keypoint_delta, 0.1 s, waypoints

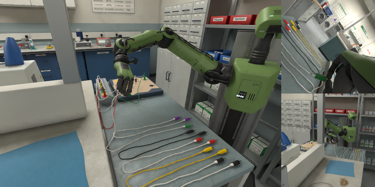R -71 268 507, -22 92 -32, 43 -20 -88, 0, tips 17 37 105, 20 52 107, 7 45 63, -10 42 56. Base. Camera 411, 0 45 89, 100 -1 0

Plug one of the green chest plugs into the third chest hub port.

R474487506471489496470489495t502512493i501489493m500500500r500499500 B500500500
